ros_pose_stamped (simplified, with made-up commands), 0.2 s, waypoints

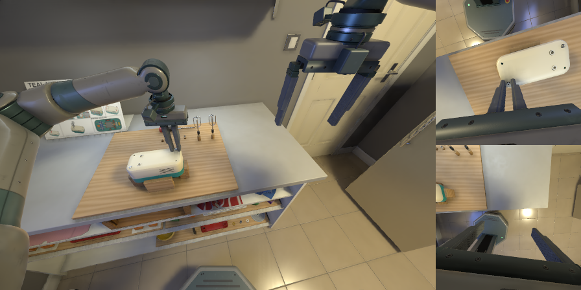R 451 -225 1193, 0 0 -100, 0 -100 0, 128. L 533 162 1013, 0 0 -100, -6 100 0, 15. Base. Camera 138 0 1401, 73 0 -69, 0 -100 0
right_pose: {position: {x: 0.4515, y: -0.2248, z: 1.1935}, orientation: {x: -1.000, y: 0.001, z: 0.001, w: 0.000}}
right_gripper: {position: 0.1280}
left_pose: {position: {x: 0.5335, y: 0.1624, z: 1.0125}, orientation: {x: 0.031, y: -1.000, z: 0.002, w: 0.001}}
left_gripper: {position: 0.0147}
base: {forward: 0.0000, left: 0.0000, turn_left: 0.000}

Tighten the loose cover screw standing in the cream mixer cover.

right_pose: {position: {x: 0.4512, y: -0.2244, z: 1.1937}, orientation: {x: -1.000, y: 0.001, z: 0.001, w: 0.000}}
left_pose: {position: {x: 0.5330, y: 0.1619, z: 1.0131}, orientation: {x: 0.538, y: -0.843, z: 0.001, w: 0.001}}
base: {forward: 0.0005, left: 0.0003, turn_left: 0.000}
